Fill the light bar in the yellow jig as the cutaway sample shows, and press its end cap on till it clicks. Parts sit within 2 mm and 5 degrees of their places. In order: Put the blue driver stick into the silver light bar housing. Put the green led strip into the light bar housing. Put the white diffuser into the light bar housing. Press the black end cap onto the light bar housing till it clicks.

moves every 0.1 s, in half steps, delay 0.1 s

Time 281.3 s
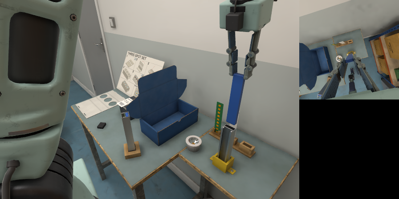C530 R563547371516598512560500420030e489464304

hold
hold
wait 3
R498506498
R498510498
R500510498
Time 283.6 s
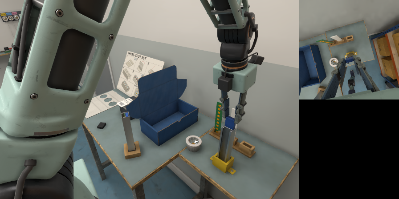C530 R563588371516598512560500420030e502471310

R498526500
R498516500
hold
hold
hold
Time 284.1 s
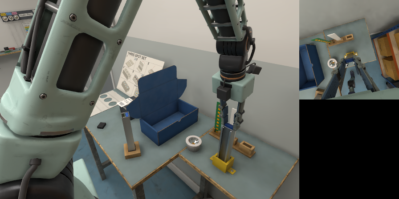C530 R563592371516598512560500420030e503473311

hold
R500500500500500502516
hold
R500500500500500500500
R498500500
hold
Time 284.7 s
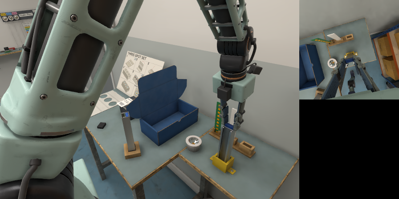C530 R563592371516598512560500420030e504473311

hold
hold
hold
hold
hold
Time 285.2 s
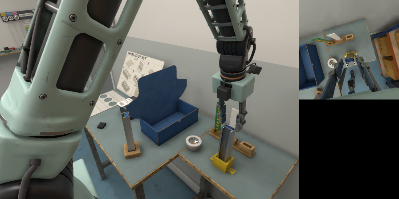C530 R563592371516598512560500420046e503473311

R501492506
R502482514
R506472533
R509470555
R512484577
R516496591
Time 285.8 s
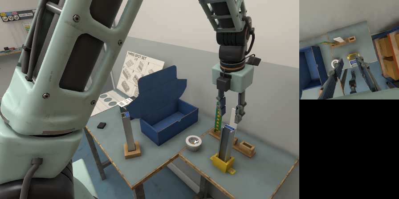C530 R565586380516598512560500420046e505475316

R516502597
R516502597
R513502585
R512500575
R509500551502500498500
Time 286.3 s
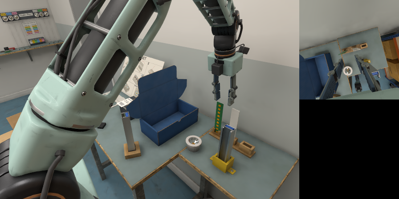C530 R568586405515598511560500420046e511488332

R504500532
R502500514
hold
hold
hold
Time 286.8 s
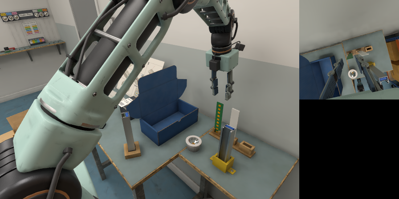C530 R569586411516598512560500420046e511490335

hold
R500510500502500498500
R500520500503500494500
R500530500505498493500
R500534500
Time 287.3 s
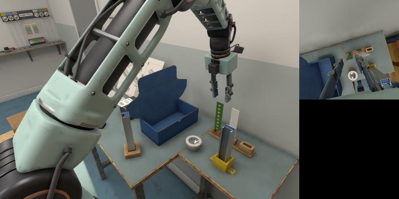C530 R569590411519597514560500420046e510490334

R502532500502500498500
R500524500
R500514500
hold
R500500500
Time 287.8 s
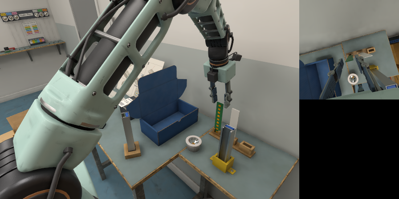C530 R570596411520597515560500420046e511491335

R500498500500500500460
R500500500500500500460
R500500500500500500460
R500500500500500500460
hold
hold
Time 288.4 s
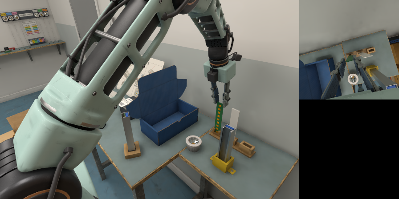C530 R569595411520597515560500420030e511491335

hold
hold
R500488500
R498472500
R498446498
R498426496
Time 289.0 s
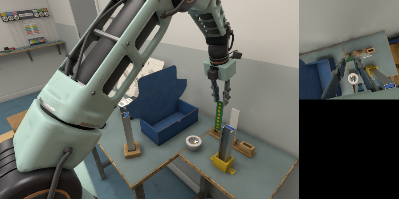C530 R569591411520597515560500420030e510488334

R496408488
R495404478498500502500
R493406465
R492408453499500504500
R491412443497500504500e480462452
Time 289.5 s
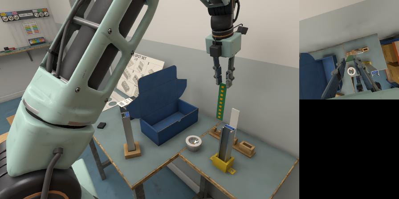C530 R568566405519597515560500420030e503478325

R490416439e478464452
R489428433497500504500
R486436421
R483460411
R482480408
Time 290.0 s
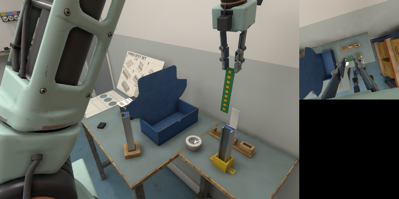C530 R564546386517598513560500420030e494467310

R486494419
R488504437
R493514465
R496518486
R500514498
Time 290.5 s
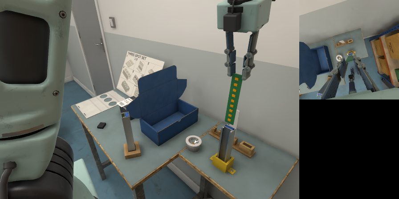C530 R561546369517598513560500420030e486463303

hold
hold
hold
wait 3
R498504502
R498510502498500498500
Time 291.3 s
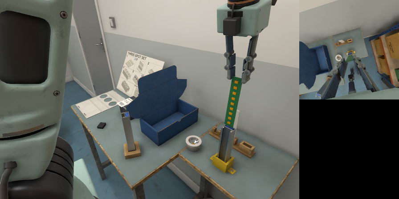C530 R561548369517598513560500420030e486463303

R498510502
R500508500500500500500
R500510498
R500512498
R500514500
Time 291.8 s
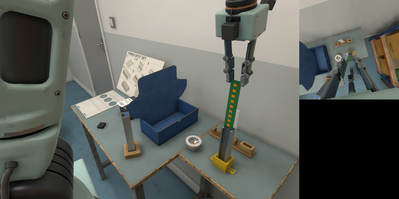C530 R561551369517598512560499420030e487463303

R500520500
R500534500
R500548500
R500564500
R498576500
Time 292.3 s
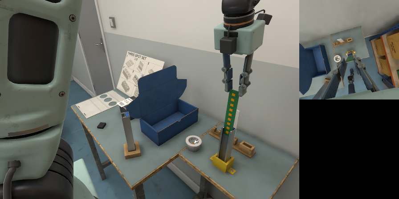C530 R561562369517598512560499420030e490464305

R500584500
R500588500
R498580500
R498572500
R498556500
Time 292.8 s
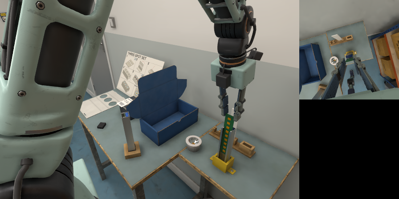C530 R561586369517598512560499420030e498469309

R498546500
R500530500
R500516500
hold
hold
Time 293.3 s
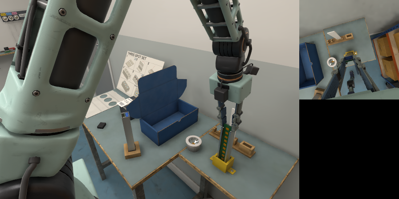C530 R561592369517598512560499420030e501471312

R500500500
hold
R500500500500500500516
hold
hold
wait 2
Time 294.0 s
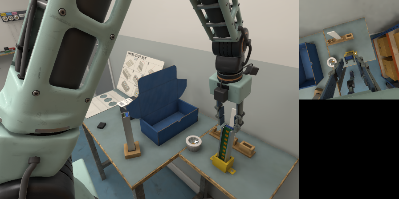C530 R561592369517598512560499420046e501471312

hold
R502488504
R507478511
R522474531
R535476554500500502500
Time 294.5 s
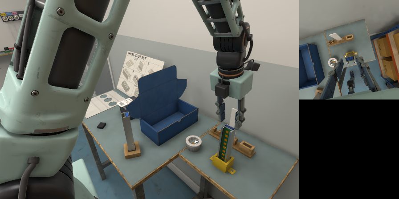C530 R563588372517598512560499420046e501472312

R550486574
R555498582
R555502580500502500500
R547502569
R532500548
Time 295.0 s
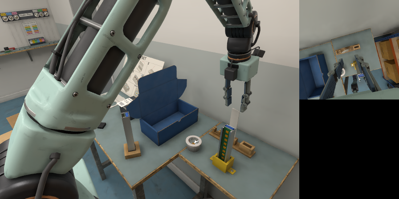C530 R578586394515598511560500420046e512485325

R520500530
R510500513
hold
R500500500
hold
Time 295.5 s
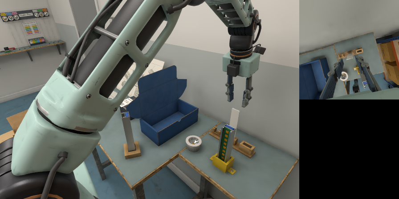C530 R580586397516598512560500420046e514488328

hold
R500508500502500498500e505498491
R500518500505498495500e503496490
R500528500505498495500e501498496
R502534500503500496500
R502532502
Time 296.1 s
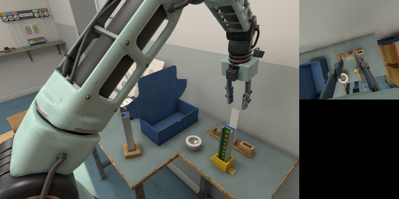C530 R580591397519597515560500420046e514488327

R500524502
R498514500
hold
hold
R502500500502500500460
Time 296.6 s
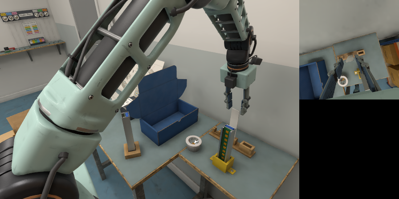C530 R580595397520597515560500420046e515489328

R500500500500500500460
R500500500500500500460
R500500502500500500466
hold
R500500500
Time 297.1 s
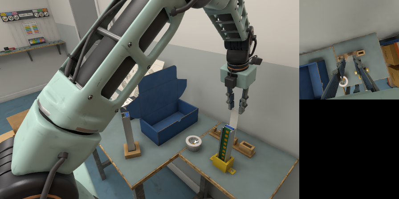C530 R580595397520597515560500420030e515489328

hold
hold
R500486500
R500468498
R498440496
R496416497
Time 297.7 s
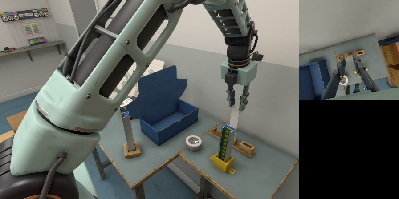C530 R579586397520597516560501420030e513486326

R491402489
R485396480
R480398468498500502500
R475402459497500504500
R470406453497500504500
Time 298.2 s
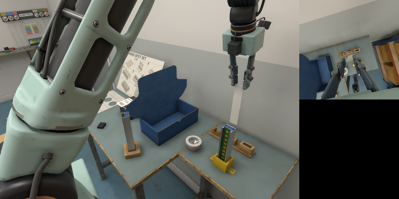C530 R575560390519597515560501420030e503475317

R465414448497500504500
R455432433
R448454424496500502500
R451478430
R461498445
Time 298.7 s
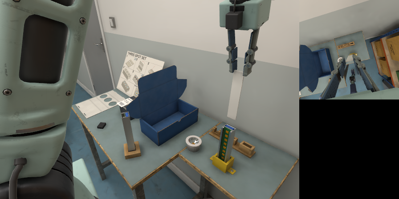C530 R561544371518598513560500420030e487463305

R478514467
R490520485
R498516496
R500506500
hold
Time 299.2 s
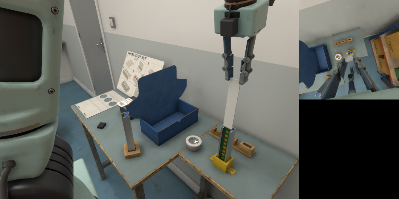C530 R559548368517598512560500420030e484462302

hold
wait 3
R500504500500500502500
R500510502
R502510502
R500508500
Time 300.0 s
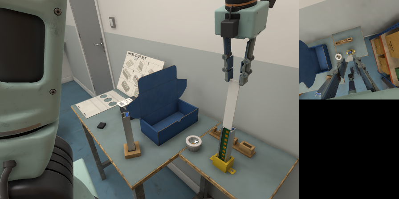C530 R560549368516598512560500420030e485462303

R500508500
R500510500
R500514500
R500520500
R498534500
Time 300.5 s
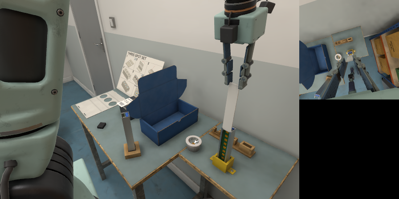C530 R559553368516598512560500420030e485462303

R500550500
R500566500
R500578500
R498584500
R498586500
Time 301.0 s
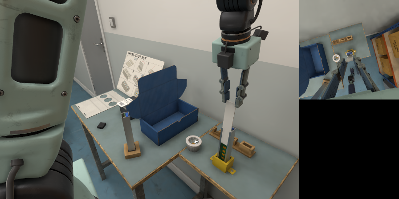C530 R560574368516598512560500420030e491465306

R498580500
R498574500e534518510
R500560500
R500546498
R498526500502500500500
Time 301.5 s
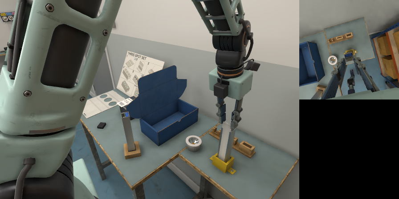C530 R560590368516598512560500420030e499470310

R498514500
R500506500
hold
R500500500
hold
R500500500500500500526
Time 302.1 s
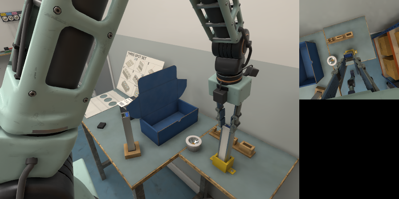C530 R560592368516598513560501420030e500470310

hold
hold
hold
hold
hold
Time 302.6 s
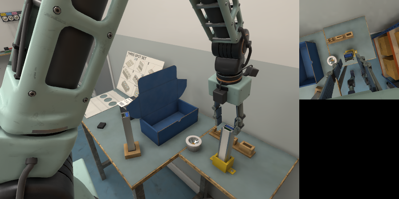C530 R560592368516598513560501420056e500470310

hold
hold
R500486500
R496472502
R475460509498504500500
R450452519498508502500
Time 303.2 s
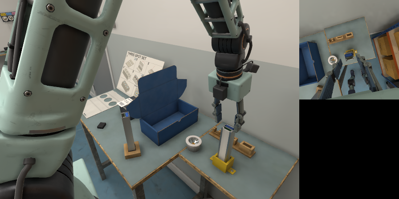C530 R558587369516598512559500419056e496468309

R423458530498512502500
R410466534498516502500
R406470536499516504500
R406472538497514504500
R402476541497516504500
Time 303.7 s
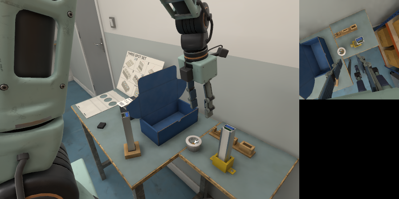C530 R531576379515598508546500411056e482463310

R403480543499516504500
R403484545499516504500
R405488546499516504500
R405494548499514504500
R404498551499514504500
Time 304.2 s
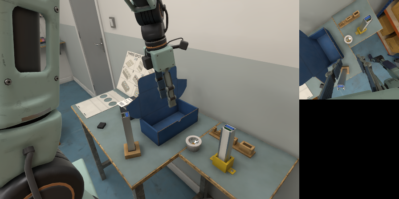C530 R506573390513599505533500406056e474462314

R404500551499516504500
R408500552501516504500
R404500553501516506500
R404500553501516506500
R408502550499514504500
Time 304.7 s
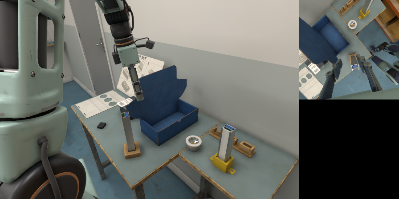C530 R480573405510599503518501402056e471465324

R408504550499514504500e492522549
R406510552501516504500e491528554
R410518554501518504500
R414532555501516504500
R423546556501516504500
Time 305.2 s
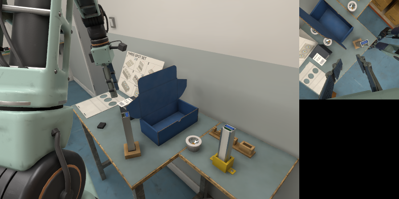C530 R454577419507600500503499400056e467474341

R428560556502516504500
R438570554502516504500
R444576554502516504500
R448580553502516504500
R448578551502514504500
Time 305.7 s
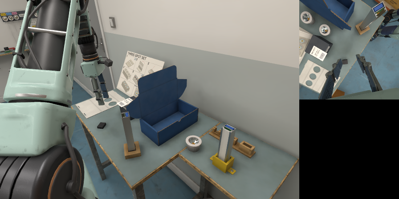C530 R437596434504600498487499401056e459490359

R450580553505514505500
R452582551505516505500
R457582546502516504500
R468584532502510502500
R482584518
